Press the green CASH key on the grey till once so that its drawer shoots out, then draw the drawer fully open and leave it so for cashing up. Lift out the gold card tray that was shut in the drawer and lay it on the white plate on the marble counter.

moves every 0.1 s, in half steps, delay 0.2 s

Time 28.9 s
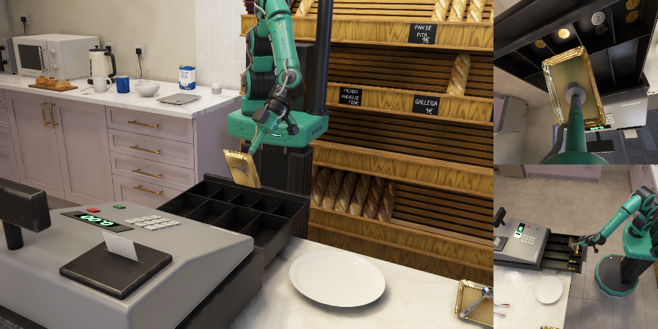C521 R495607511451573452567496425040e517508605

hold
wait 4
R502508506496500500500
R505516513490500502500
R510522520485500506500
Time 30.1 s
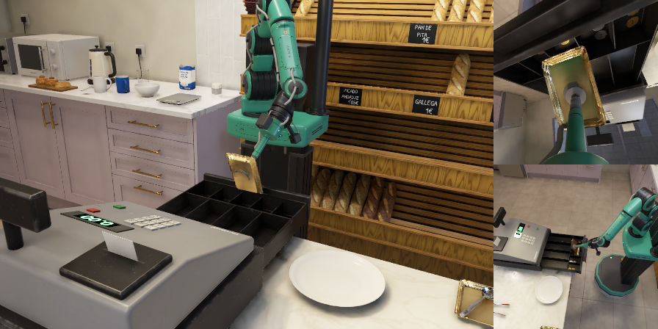C521 R497612514449566445567491426040e519509606

R508502514480500510500
R504500509484500508500
R500498506490500506500
R500498504494500502500
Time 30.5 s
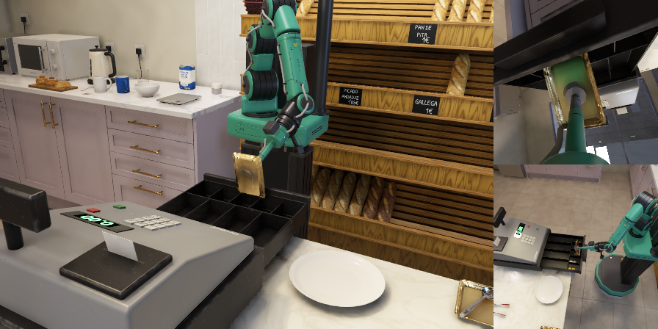C521 R500613519444550434569484429040e523513605

R499496503
R498492501
R497488499
R496484500
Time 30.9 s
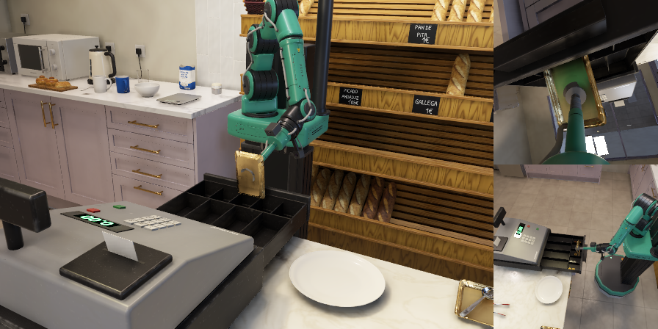C521 R500612519443546432569483430040e523514606

R496482500
R497480499
R497480499
R497482499
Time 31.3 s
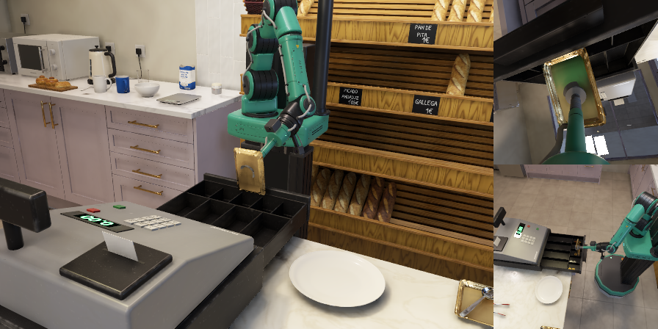C521 R500609519443546432569483430040e522512608

R497486499
R498488501
R498492501
R498496501
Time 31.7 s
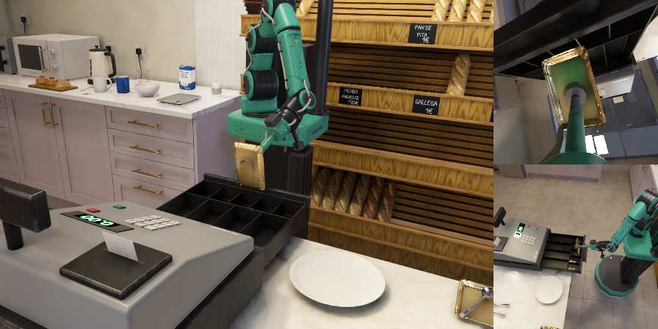C521 R499606518443546432569483430040e521510610

hold
hold
R499514503506500498500
R500532504510500494500
R500538504512500493500
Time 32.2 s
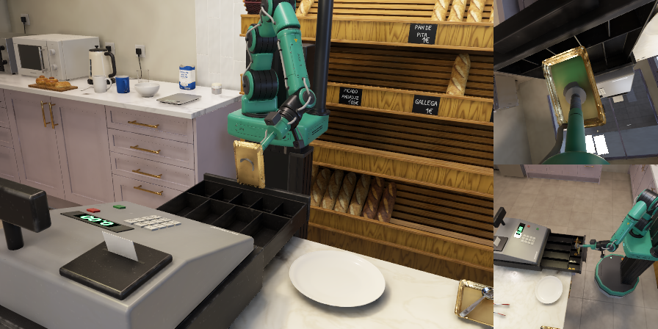C521 R499606518443547433569483430040e521510609

R501536508514500492500
R502520510517500489500
R502504512519500488500
R502498512522500490500
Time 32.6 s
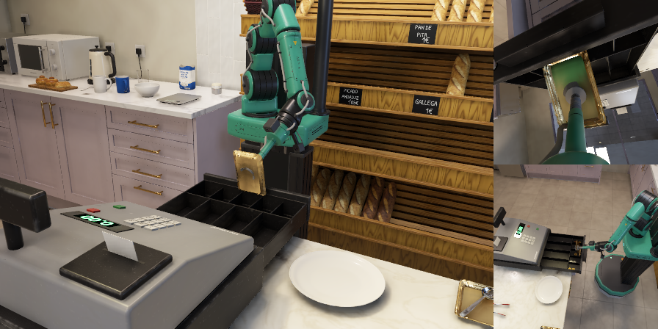C521 R500613519445557438568487428040e521511608

R502498510522500490500
R500498506517500489500
R500498504512500493500
hold
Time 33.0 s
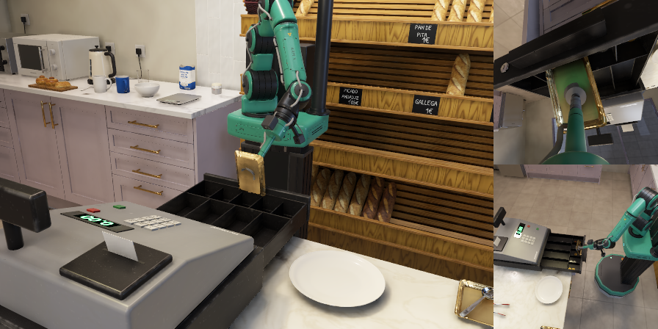C521 R501613521451570448567492426040e519507609

R501498502502500499500
hold
hold
hold
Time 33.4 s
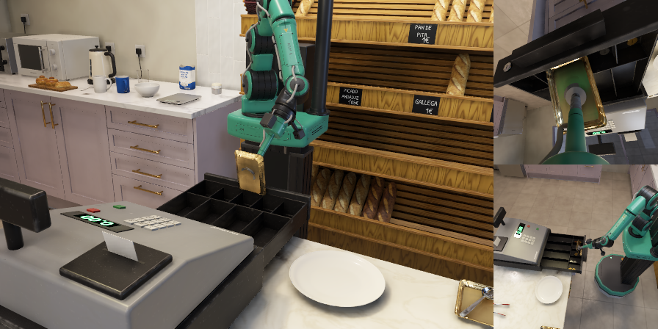C521 R501613521452573451567494426040e519507609

R497498503505500496500
R497498503509500495500
R499500503510500494500
R500500504509500495500
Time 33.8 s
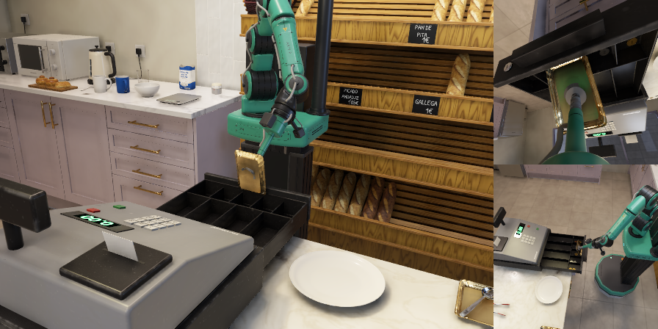C521 R501613521454575453567495426040e518507609

R500500506505500496500
hold
R503500507
hold
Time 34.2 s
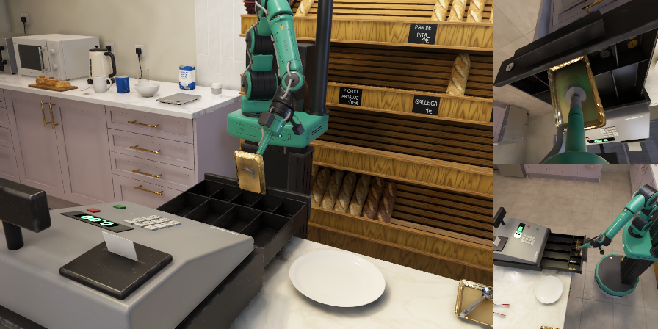C521 R501613521455578456566496425040e518506609

R503500507
R504500509
hold
hold
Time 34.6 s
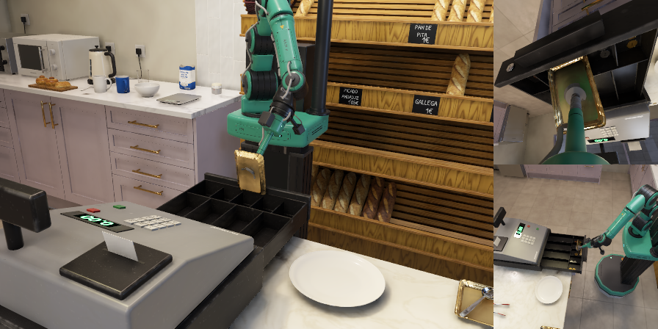C521 R501613522455578456566496425040e518506609

R502502510
hold
R502502510
R504502509
